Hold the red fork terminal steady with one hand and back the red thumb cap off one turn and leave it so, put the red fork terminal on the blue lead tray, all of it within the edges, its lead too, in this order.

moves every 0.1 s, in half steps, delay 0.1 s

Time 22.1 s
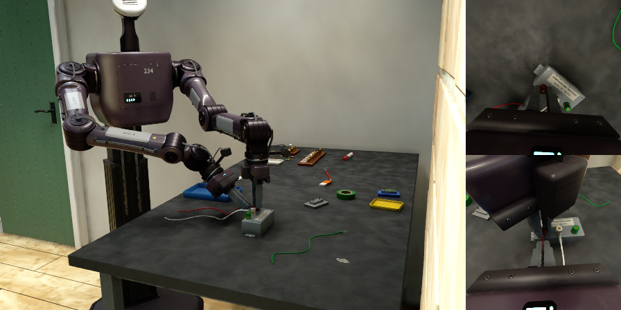C513 R508611545569564468458500409002e383554568 L515610542500600500537500407012e481554627

L498496508502394500500
L498496508502394500500
L496496508502396500500
L496496508502404500500
L496496508502430500500e494472482
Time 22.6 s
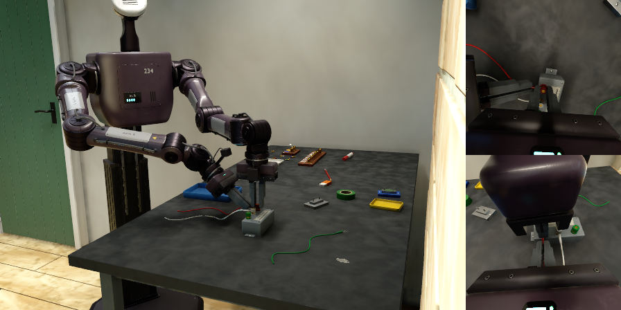C513 R508612545569564468458500409002e383554568 L515610542500600500596500473012e478555627

L496496508502468500500e498476486
Le500482490
hold
hold
hold
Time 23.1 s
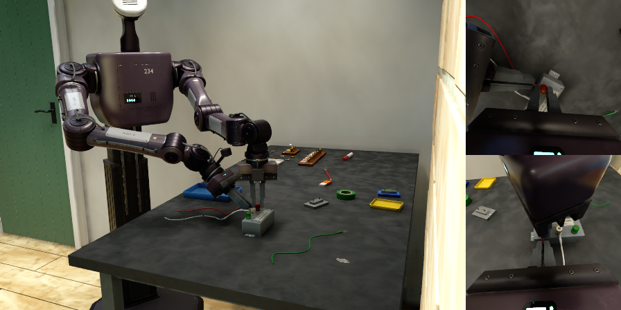C513 R508612545569564467458500409002e383554568 L515610542500600500600500496012e477553625

L496496510502502500510
L496496510502502500506
hold
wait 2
L498498506500502500500
R498498502 L500492504
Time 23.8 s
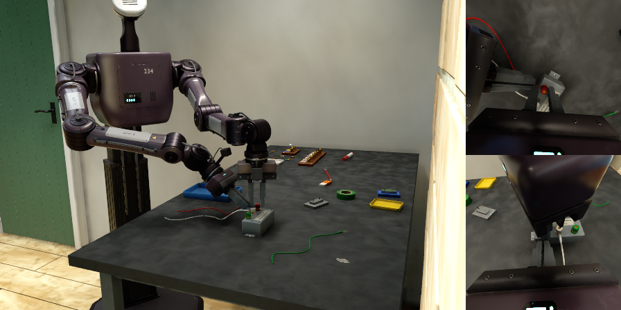C513 R508611546569564467458500409003e383554568 L514609543500600500600500496018e477553625

R494498504 L500478504
R488498508 L512458510
R480498512 L532436524
R478486512 L554438539500504498500
R484466512500496500500 L571462549498508492500
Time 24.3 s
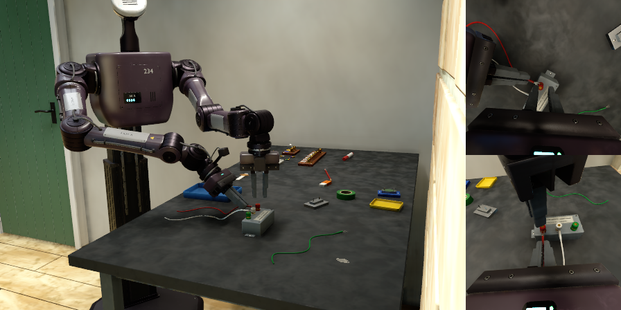C513 R505611547569564468458500409003e379555566 L520599546500600500600500495018e482554628

R490440516500490502500 L583480551494516488500
R492416522500484506500 L585486551492524482500
R492402528502476508500 L585486551492526478500
R494396532502470510500 L585486551492526478500
R496396534502468512500 L585486549492526478500
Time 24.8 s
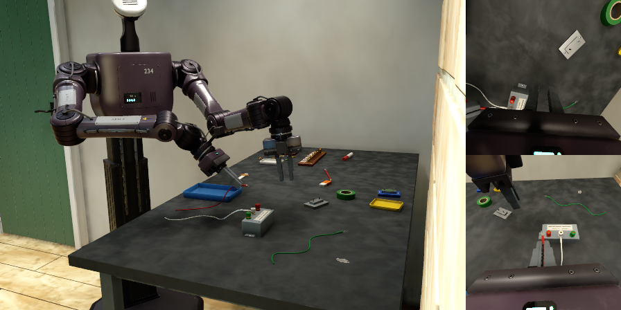C513 R503591553571567478472499404003e377545561 L543594559515599492596484476018e491563640

R500396534502466512500 L585488549492528478500
R500396534502466510500 L585486549490528478500
R498396536502466510500 L586486547490526478500
R496398538502464512500 L584486547492526478500
R498400540500464512500 L582484547492528478500
